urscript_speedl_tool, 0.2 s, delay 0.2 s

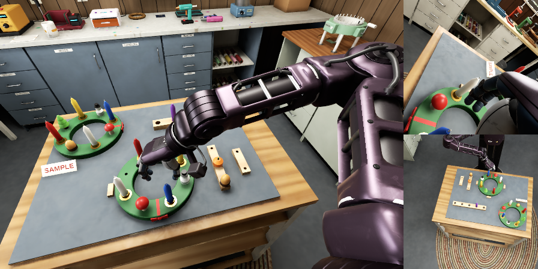R -91 375 233, 0 100 1, -100 0 9, 47, tips 12 10 104, 20 69 105, 5 69 105, -8 33 55, -18 32 50. Base. Head -20 46. Camera 1401, 0 72 69, 100 0 0

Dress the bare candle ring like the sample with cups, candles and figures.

speedl(in_tool([-0.097, -0.209, 0.000, 0.00, 0.00, 0.07]), a=5)
rq_move(106)
set_thumb([0.000, 0.000, 0.000])
set_index([0.000, 0.000, 0.000])
set_middle([0.000, 0.000, 0.000])
set_ring([0.000, 0.000, 0.000])
set_little([0.000, 0.000, 0.000])
set_base([0.000, 0.000, 0.00])
set_head([0.00, 0.00])
